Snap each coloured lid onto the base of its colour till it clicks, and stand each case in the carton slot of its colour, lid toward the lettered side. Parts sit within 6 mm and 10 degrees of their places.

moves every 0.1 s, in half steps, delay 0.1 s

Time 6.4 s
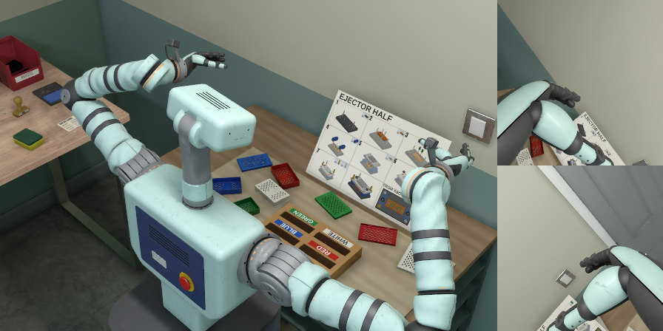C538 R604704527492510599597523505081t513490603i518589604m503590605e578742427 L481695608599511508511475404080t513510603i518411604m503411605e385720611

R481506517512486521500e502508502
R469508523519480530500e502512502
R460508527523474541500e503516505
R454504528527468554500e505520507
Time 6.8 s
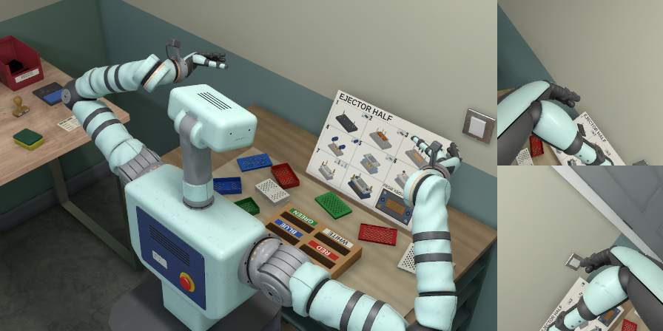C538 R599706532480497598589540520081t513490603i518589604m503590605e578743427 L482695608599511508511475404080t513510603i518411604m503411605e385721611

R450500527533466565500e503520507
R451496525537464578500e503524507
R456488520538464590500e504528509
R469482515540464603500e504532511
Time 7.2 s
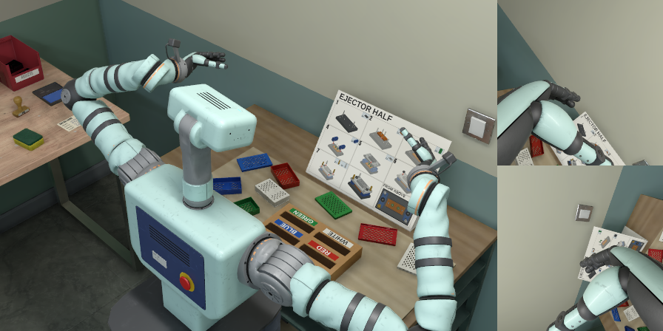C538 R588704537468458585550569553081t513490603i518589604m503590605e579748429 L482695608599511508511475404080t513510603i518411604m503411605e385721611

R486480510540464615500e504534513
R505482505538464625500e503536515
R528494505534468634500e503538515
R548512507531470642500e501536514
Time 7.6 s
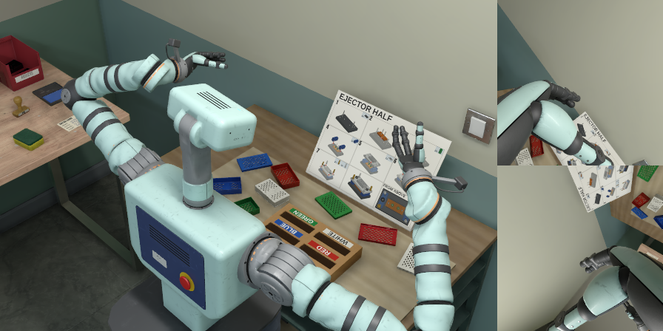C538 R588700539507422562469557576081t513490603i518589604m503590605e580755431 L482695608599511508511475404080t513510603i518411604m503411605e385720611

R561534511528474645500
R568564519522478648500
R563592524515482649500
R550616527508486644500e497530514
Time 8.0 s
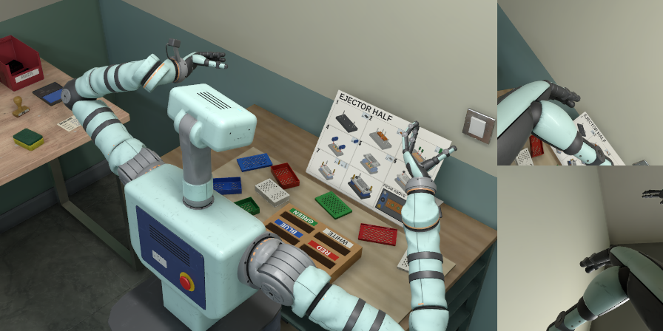C538 R604712542571458557432478570081t513490603i518589604m503590605e580763435 L482695608599511508511475404080t513510603i518411604m503411605e385720611

R531636532503490639500e497532516
R506646532496494633500e499528518
R483644525489496624500e498524512
R462640519485498613500e498520512
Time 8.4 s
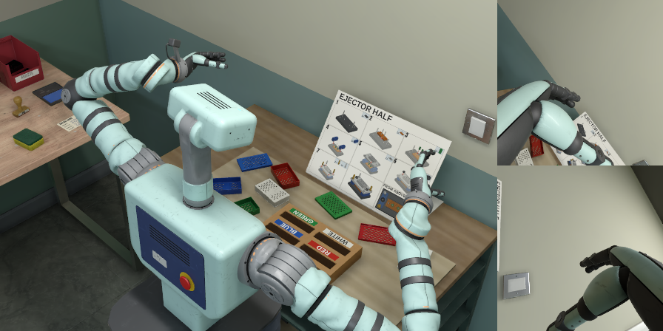C538 R610746550569538561481428566081t513490603i518589604m503590605e579770439 L482695608599511508511475404080t513510603i518411604m503411605e385720611

R447626513482498600500e498516512
R440610505478500587500e498514510
R437590501478500573500e500510510
R440570497481500561500e501508508
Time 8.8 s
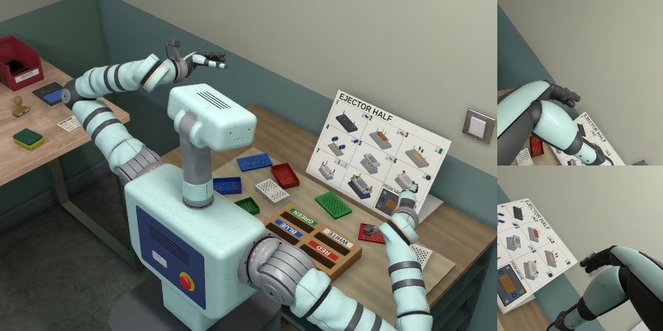C538 R597774552524582552531442576081t513490603i518589604m503590605e578776441 L482695608599511508511475404080t513510603i518411604m503411605e385720611

R450552495483498548500e501508506
R463536493486498532500e499504506
R475520493490500519500e499502504
R489504496497500508500
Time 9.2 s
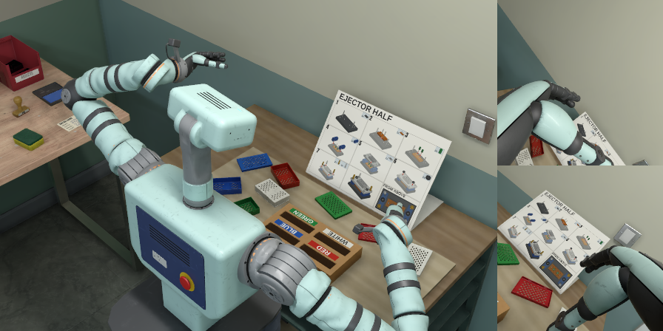C538 R586786551496590542546464581081t513490603i518589604m503590605e578778443 L482695608599511508511475404080t513510603i518411604m503411605e385720611

hold
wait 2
R498498500
R498496498
R498494498
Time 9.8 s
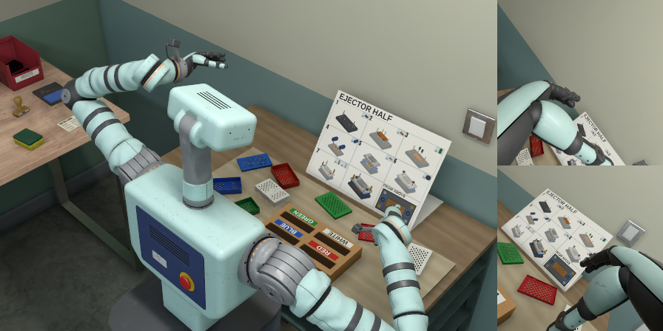C538 R585787551494591542547466582081t513490603i518589604m503590605e578778443 L482695608599511508511475404080t513510603i518411604m503411605e385720611

R498494498
hold
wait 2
L500498498498502500500
L505502497494504499500
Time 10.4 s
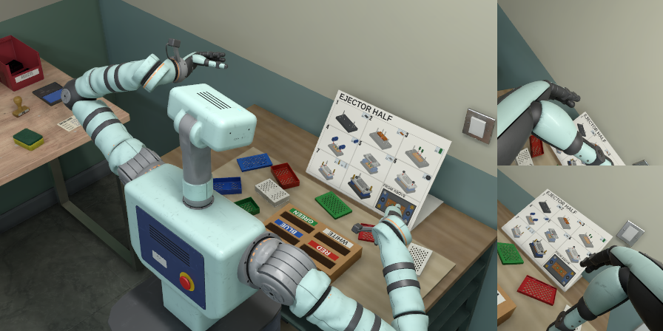C538 R585786551494591542547465582081t513490603i518589604m503590605e578778443 L482695608599511508511475404080t513510603i518411604m503411605e385720611

L511508494488510498500
L518514491478518496500
L525520486469526494500
L530520481459534490500
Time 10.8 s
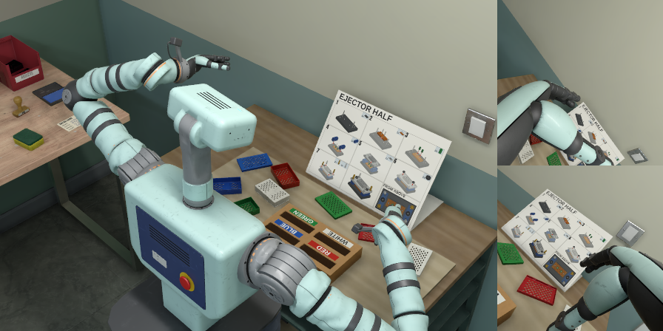C538 R585786551494591542547465581081t513490603i518589604m503590605e578778443 L484697607600510499503466406080t513510603i518411604m503411605e385722612

L531516475448540486500
L532508469435542480500e509538516
L530494467423544474500e509542516
L525476474410546467500e513550519
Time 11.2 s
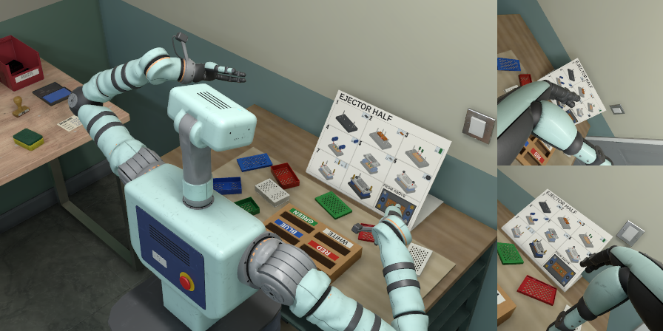C538 R585786551494591542547465582081t513490603i518589604m503590605e578778443 L492701601595493471474434430080t513510603i518411604m503410605e387730615

L520458491397544461500e519556520
L515446519384538456500e523560520
L510442555372532454500e527564519
L509452595364524457500e531568518
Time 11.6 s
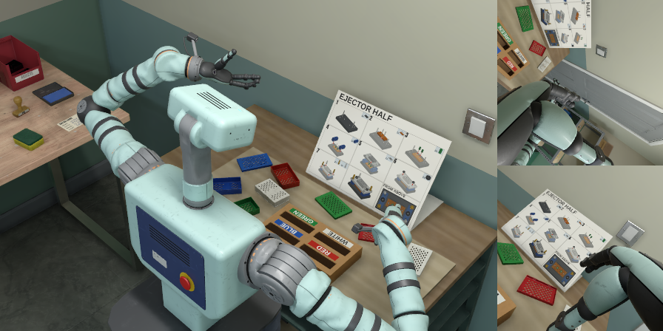C538 R585786551494591542547465581081t513490603i518589604m503590605e578778443 L496692599575442468439421504080t513510603i518411604m503410605e390741619

L513480637357516461500e534564514
L522524667352506467500
L534578681348498476500
L543632673348492486500e538560505
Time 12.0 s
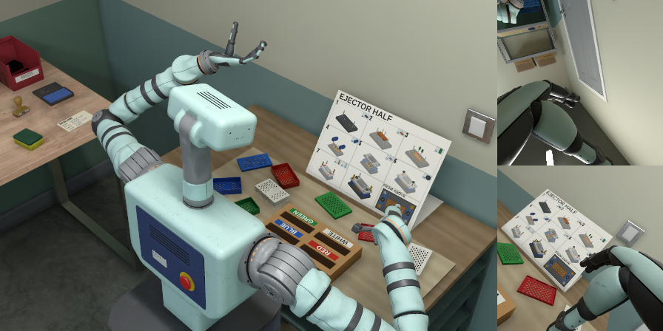C538 R585786551494591542547465582081t513490603i518589604m503590605e578778443 L499687630552425540428487568080t513510603i518411604m503410605e398755623

L551684646354486500500e540556503
L552724603361484513500e539552499
L548740558370484523500e541546497
L538730513381484529500e541538499
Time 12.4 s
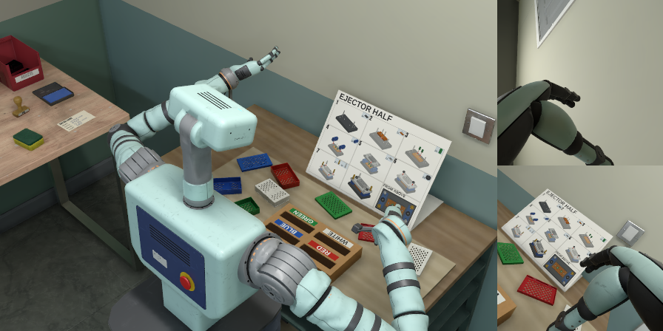C538 R585786551494591542547466582081t513490603i518589604m503590605e578778443 L510728664543502590423553536080t513510603i518411604m503410605e406768623

L529702477395486531500e542528502
L522658459409488530500
L517614454424488525500
L510580455437490521500
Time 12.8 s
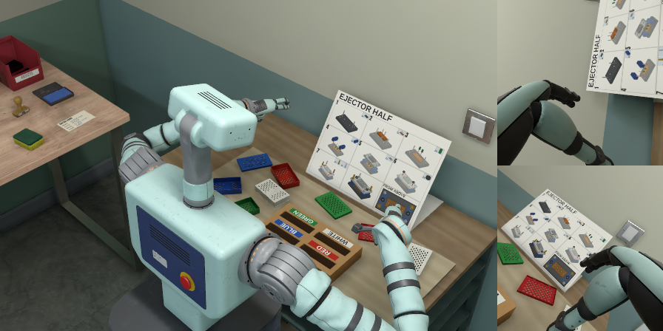C538 R585786551494591542547465581081t513490603i518589604m503590605e578778443 L516775662526574562411543485080t513510603i518411604m503410605e415775623

L505552460448490517500
L504532466461492513500
L503520474474494511500
L501510484484498507500
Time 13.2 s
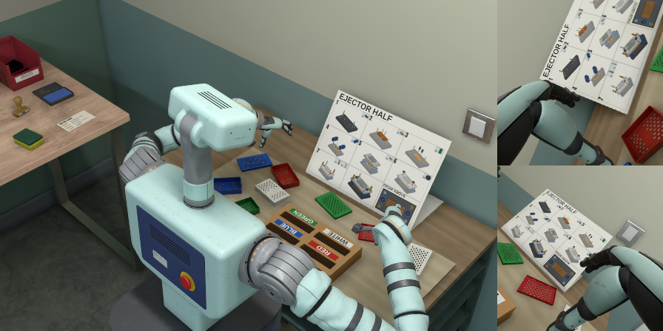C538 R585786551494591542547465581081t513490603i518589604m503590605e578778443 L518790652511595529409521465080t513510603i518411604m503410605e422775625

L499502492491500502500
hold
hold
hold
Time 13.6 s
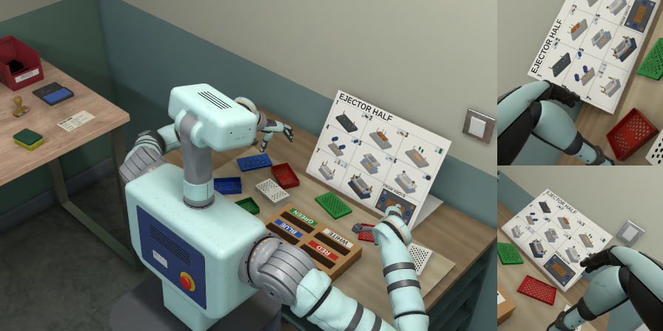C538 R585786551494591542547465581081t513490603i518589604m503590605e578778443 L518791650508598521409515462080t513510603i518411604m503410605e424774625

hold
hold
L496494499
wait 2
R498498500500500502500 Lm500501500
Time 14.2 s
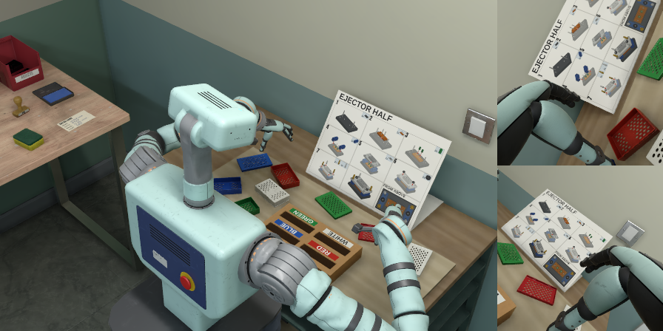C538 R585786551494591542547465581081t513490603i518589604m503590605e578778443 L518791650508597521409515462080t513510603i518411604m503410605e423774625

R497496504499500504500t500501500i500499500 L500506502502500502500t500499500i500501500
R496496509501500508500t500506502i500496501m500498500 L502516509505500505500t500494502i500504502m500502501
R496496522501502516500t500502501i500499501 L509534520508500510500t500498500i500501500m500502500
R496494534502504525500t500502501i500498501m500497500 L513552531512500514500t500498501i500502501m500503500
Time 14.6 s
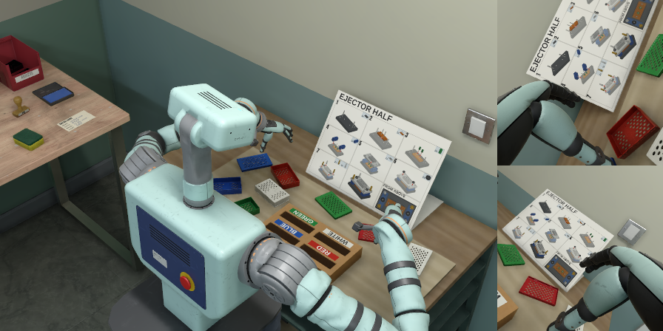C538 R585786552491590542548467582081t513491604i518587605m503589605e579777444 L518793651506597523408514463080t513509604i518412605m503411605e424774625

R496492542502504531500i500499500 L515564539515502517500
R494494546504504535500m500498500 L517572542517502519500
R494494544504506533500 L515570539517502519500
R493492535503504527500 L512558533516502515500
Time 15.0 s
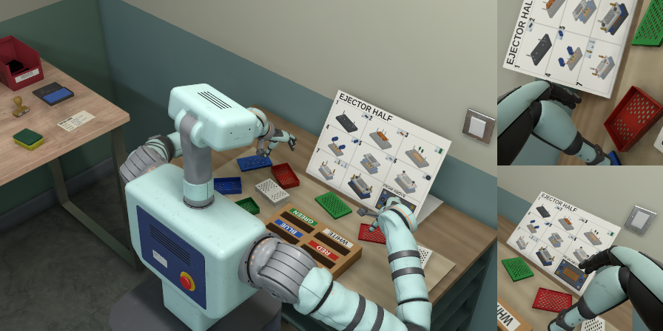C538 R584785561472586543556478580079t513493604i518584606m503587605e582779453 L521807660494594532407506465080t513507604i518415605m503414605e431778624

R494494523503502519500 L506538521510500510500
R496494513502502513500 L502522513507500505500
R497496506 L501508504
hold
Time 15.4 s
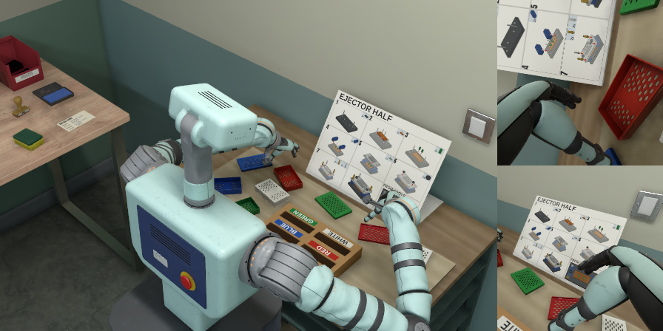C538 R582784567459579545561487578078t513493604i518582606m503586605e583780459 L523817666486591540406500465080t513507604i518414605m503414605e436780622

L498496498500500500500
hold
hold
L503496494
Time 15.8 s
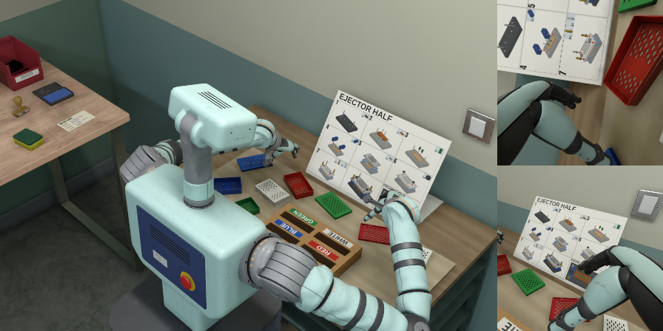C538 R582784567459579546561487578078t513493604i518582606m503586605e582780460 L523818666485591540406500466080t513507604i518414605m503414605e437781622

L510496488
L521496473
L532498461
L536498458
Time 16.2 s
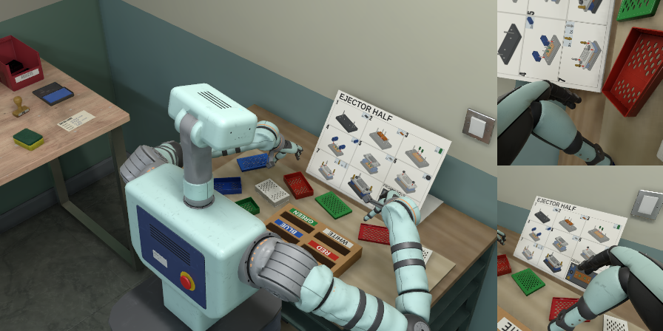C538 R582784567459579546561487578078t513493604i518582606m503586605e582780460 L527817662486591540406500466080t513507604i518414605m503414605e439781622

L534498459
L524498470
L513496482
hold
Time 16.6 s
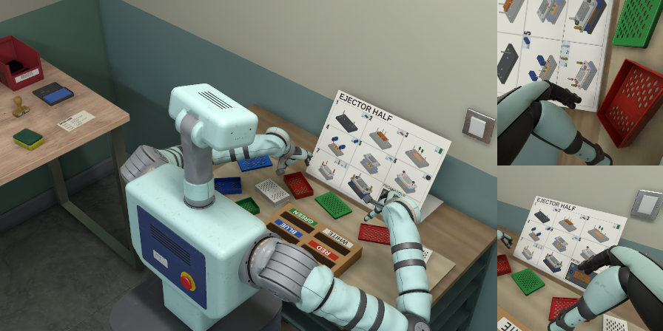C538 R583785567459579546561487578078t513493604i518582606m503586605e583780460 L534818654485590540406500466080t513507604i518414605m503414605e445783620

L498498498
hold
hold
L498508498
L496520497498498502500
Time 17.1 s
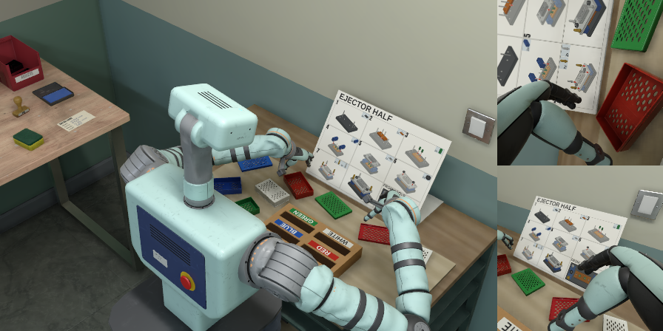C538 R582784567459579546561487578078t513493604i518582606m503586605e582780460 L534818654485591540406500466080t513507604i518414605m503414605e446784619

L496532497
L496540497
L496536499
L496528499t500497500i500501500m500503500
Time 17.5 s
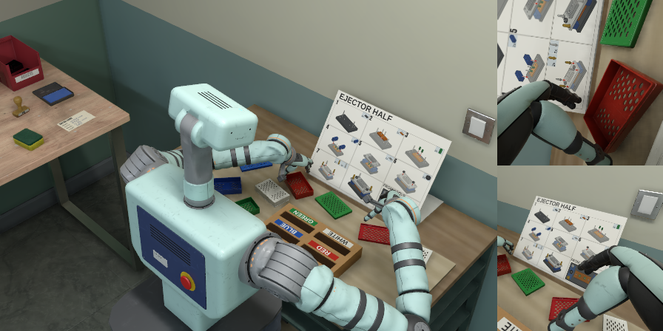C538 R583785567459579546561487578078t513493604i518582606m503586605e582780460 L534825654484591539406499465080t513507604i518414605m503414605e446786618

L498518500t500491500i500506500m500508500
L498508498t500488500i500510500m500512500
Lt500489500i500511500m500512500
L498498500t500489500i500510500m500512500
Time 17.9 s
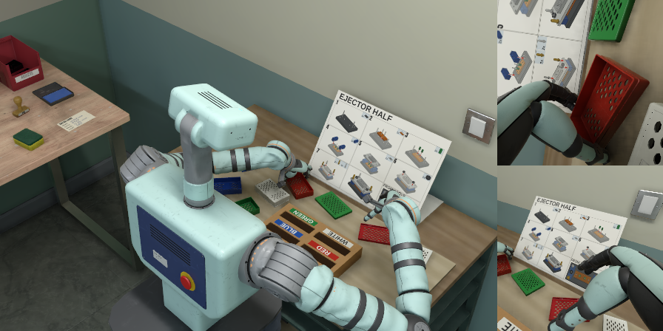C538 R583784567459579546561487578078t513493604i518582606m503586605e582780460 L534830654484591539406499465066t513499605i518421606m504421605e446788616

Lt500497500i500499500m500501500
Lt500489500i500502500m500501499
Lt500481499i500507500m500503499
Lt500480498i500511500m500506499
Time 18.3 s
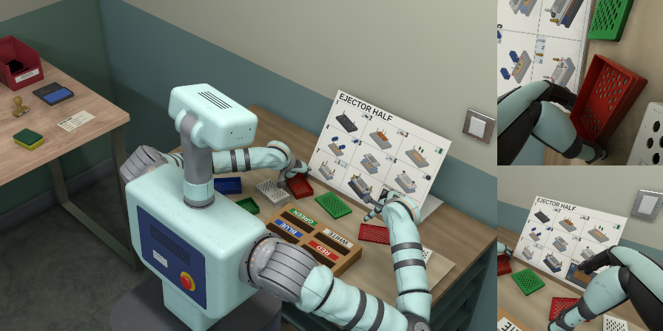C538 R583784567459579546561487578078t513493604i518582606m503586605e582780460 L534830654484591539406499465059t513496605i518424606m503424605e446788616

R498496500 L498496498t501480498i500513500m500509499
R498494502502500502500 L498490498m500510499
R499492506505500507500 L498480500
R499486514512498512500 L498464500500500498500
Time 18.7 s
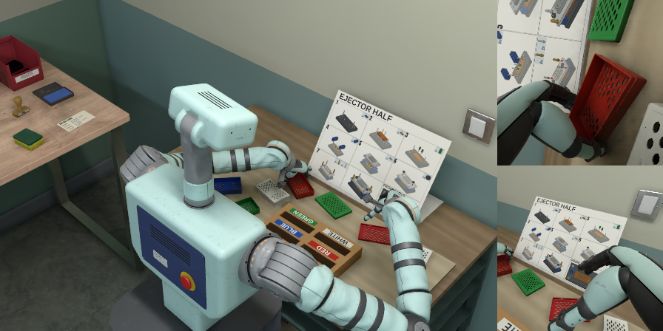C538 R582784568459579546561487578078t513493604i518582606m503586605e583780460 L534830654484591539406499465057t513494605i518424606m503424605e446788616

R500480522517496517500 L501452496498500498500
R501476529520496524500 L504446491493498495500
R502474531522496526500 L509446485486498489500
R502474533522496526500e486528534 L516450479481496484500
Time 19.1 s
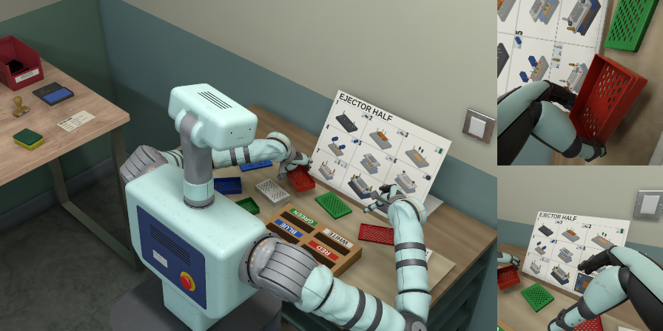C538 R583780573448567553561487578078t513493604i518582606m503586605e581783463 L535820653486592537407501464057t513494605i518424606m503424605e446785618

R500474533524496527500 L519454473477496482500
R500476533524496527500 L522456471473496479500
R500476533524498527500 L522458469472494477500
R500476535524498527500 L522460469472494477500
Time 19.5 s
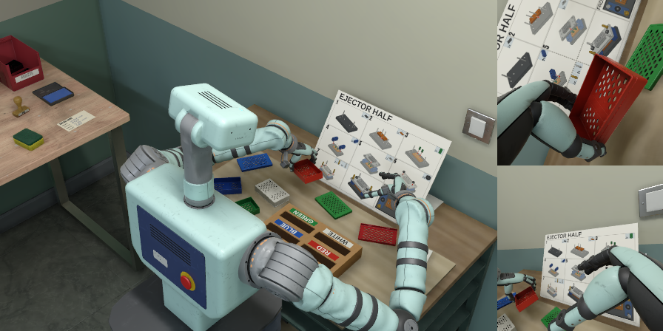C538 R583775580434544560561486578078t513493604i518582606m503586605e578788471 L539811647499598520408507461057t513494605i518424606m503424605e447784619

R498474534524496527500 L522460469474496477500
R498474534523496529500 L522460471474496477500
R498474534521496528500 L522460469472494477500
R500476535522496526500 L522462469471494478500
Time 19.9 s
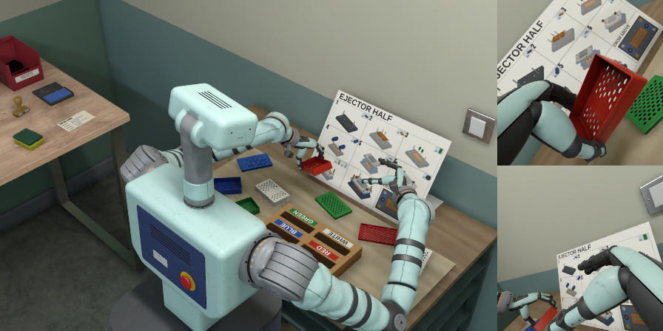C538 R583769588425518564562486577078t513493604i518582606m503586605e574793480 L545803640516599500412514455057t513494605i518424606m503424605e448785618

R500476533524496527500 L522462469471494478500
R499476530522498524500 L524462470472496477500
R497480526517498519500 L522462467474496477500
R497486518512498514500 L522462469474494477500
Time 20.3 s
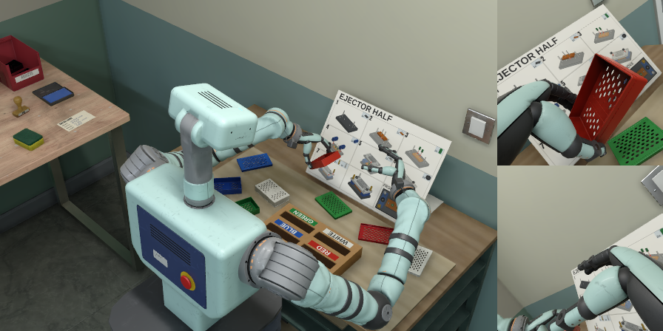C538 R583763596422492562563485577078t513493604i518582606m503586605e568796491 L551795633533592480416518448057t513494605i518424606m503424605e450786616

R496490509508500510500 L522462467472494477500
L522462467472494477500
L522464467474496477500
L522464467474496477500
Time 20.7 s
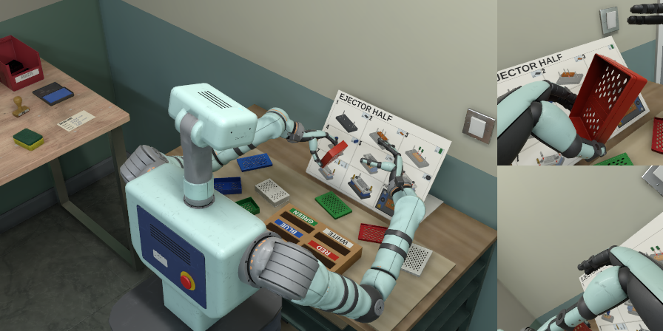C538 R583761599423482561563485576078t513493604i518582606m503586605e565797496 L557786626549579463422520440057t513494605i518424606m503424605e452789613

L525464466472494477500
L524464468472494477500
L522464467474494477500
R498496500 L522464467474494477500
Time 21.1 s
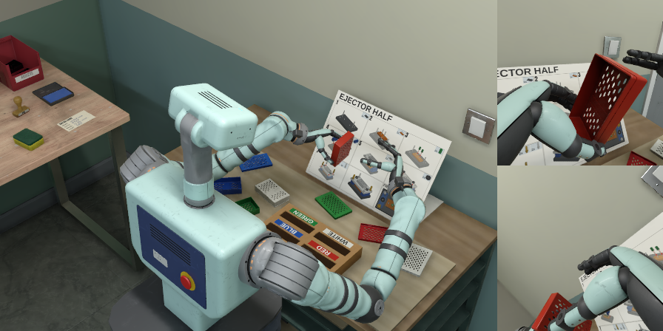C538 R583761599423482561563485576078t513493604i518582606m503586605e565797496 L563778618563560451428520433057t513494605i518425606m503424605e456793609

L522464467471496478500
L522466469475496479500
L519472473479496482500
L512480480484496487500
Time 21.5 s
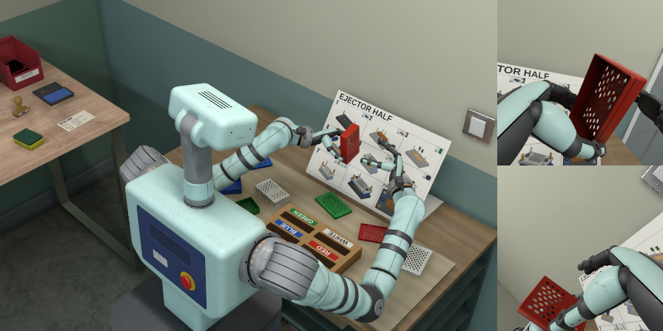C538 R583761599423482561563485576078t513493604i518582606m503586605e565797496 L569770612573538443434517427057t513494605i518424606m503424605e461797602

L506488489491498492500e505502495
L501492494
hold
hold
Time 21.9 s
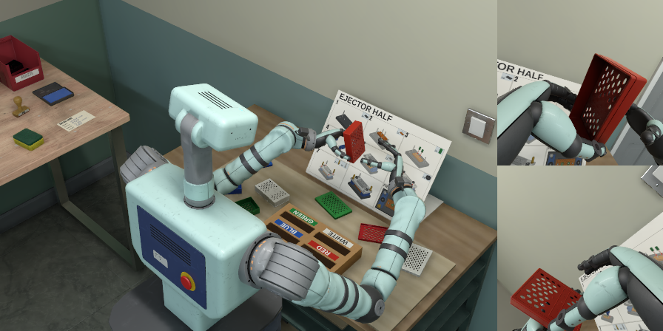C538 R583761599423482561563485576078t513493604i518582606m503586605e565797496 L571767609576529442436516425057t513494605i518425606m503424605e462798599

hold
R489494502
R478492510502498500500
R468488519
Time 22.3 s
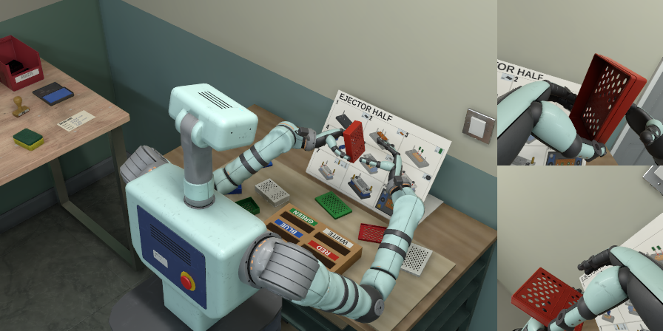C538 R582761600423482561563485576078t513493604i518582606m503586605e565797496 L571767609576529442436516425057t513494605i518425606m503424605e462798599

R461486525
R465488524
R472490517t500503500i500503499m500497500
R482494511t500509500i500497499m500492500
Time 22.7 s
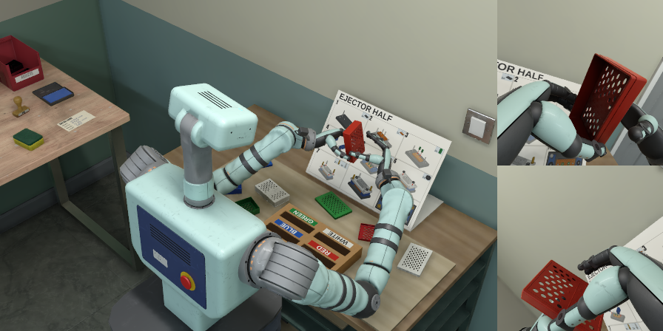C538 R575759605422482560563485576078t513493604i518582606m503586605e563797499 L571767609576529442436516425057t513494605i518425606m503424605e462798599

R489494504t500512500i500494499m500488500
Rt500511500m500488500
Rt500510500i500492499m500488500
Rt500501500i501500500m500499500
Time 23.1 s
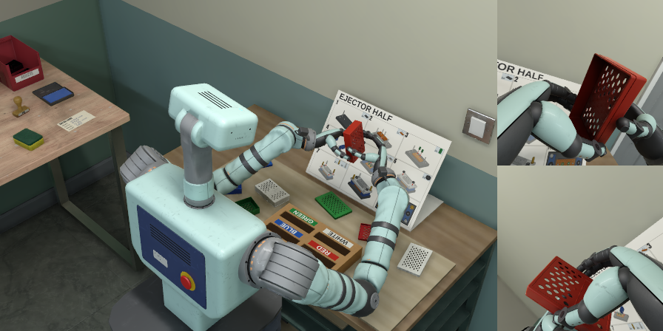C538 R573758606422482560563485576060t513503605i517576606m503575605e563797500 L571767609576529442436516425057t513494605i518424606m503424605e462798599

R498498500t500508500i500498500m500498500
Rt500516499i500494500m500496499
Rt501522498i499489500m500494499
Lt499485499i499510500m501507500
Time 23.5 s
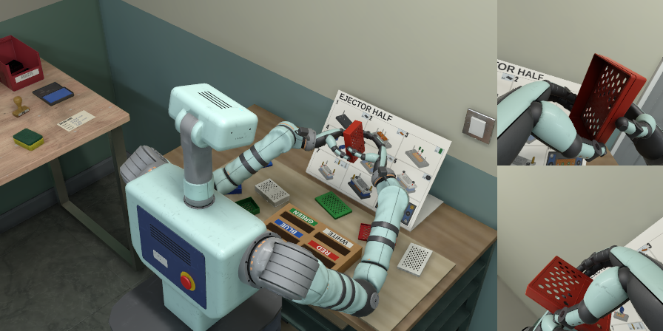C538 R573758606422482560563485576058t513504604i518575605m503575605e562797500 L571767609576529442436516425057t514494605i518424606m503424605e462798599

Rt500521498i500488500m500491499 Lt500495500i500503500m500502500
Lt500501500i500499500m500499500
Lt500502500i501499500m500499500
Lt500502500i500498500m500498500
Lt500502500i500498500m500498500
Lt500507500i500494500m500494500
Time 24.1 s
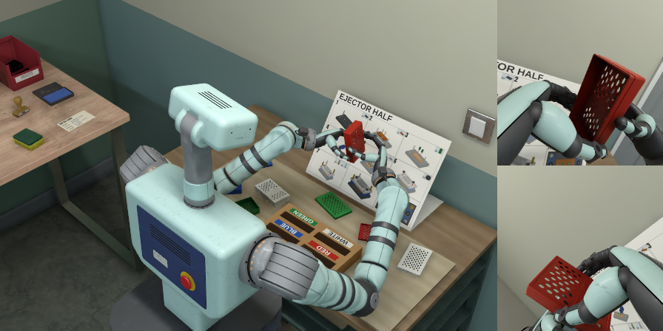C538 R573758606422482560563485576057t513505604i518575605m503575605e562797500 L571767609576529442436516425062t514496605i518422605m503422605e462798599

Lm500495500
Lt499505500i500497500m500498500
Li500501500
Lt499504500i500498500m500497500
L493494503
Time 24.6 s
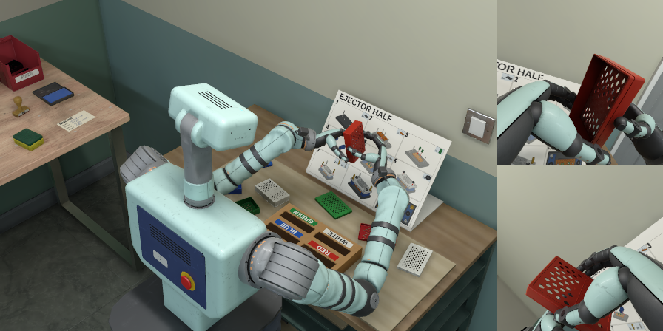C538 R573758606422482560563485576057t513505604i518575605m503575605e563797500 L571767609576529442436516425073t513503605i518417605m503418605e462798599

L486492508
R499500496498500498500 L475488516t500501500
R501506494495500493500 L465484522
R505516493492498486500 L465480522499500506500
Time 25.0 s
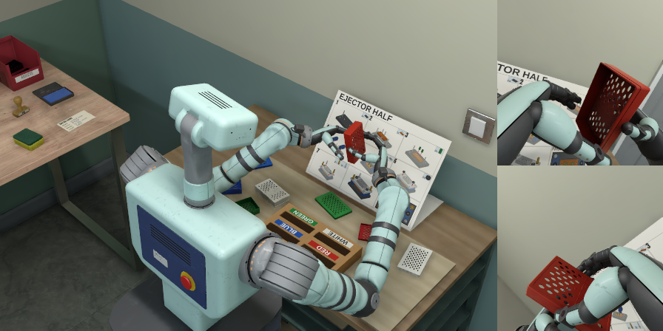C538 R573759606422484560562485577057t513505604i518575605m503575605e563797500 L567766612576529442436516424080t512507604i518414605m503415605e460798601

R510524492489496480500 L472478519496500511500t500497500i500502500m501503500
R512532488484494475500 L484478511494502519500t500492500i500507500m501508500
R513536486481494472500 L498478502493502527500t500488500i500511500m500512500
R515536484481494470500 L505478497492502531500t500489500i500511500m500512500
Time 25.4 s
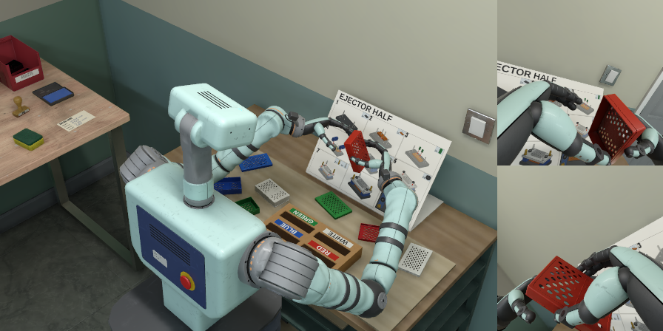C538 R576766604419502558557483580057t513505604i518575605m503575605e567795498 L563762615572535440435506425070t513502605i518419606m504419605e457794607

R515536484481494470500 L507480493490502533500t500490500i500510500m500507500
R515536486481494470500 L507482493490502533500t500495500i500503500m500502500
R513536486481494472500 L507484493492502533500t500498500m500502500
R513536486483494472500 L507496495492502533500i500500499m500501500
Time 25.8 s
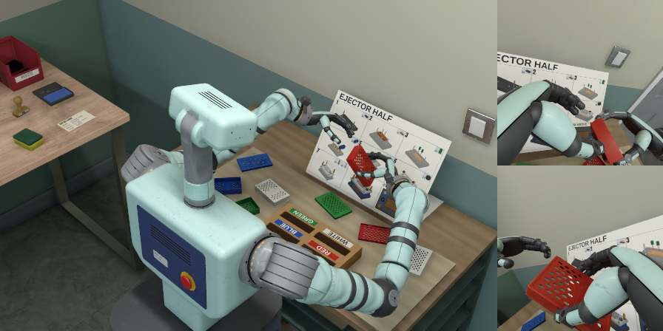C538 R579776601420528552550483585057t513505604i518575605m503575605e573790495 L564759614561547436435484426050t513491605i518429606m504428605e462781615

R513538486483494470500 L507510495492500533500t500493500i500505500m500503500
R513538486481494470500 L509526494492500533500t500499500i500501500
R512536488481494470500 L509534494492502533500t500497500i500503500
R512536488481496470500 L509540494492502533500t500502500i501500500
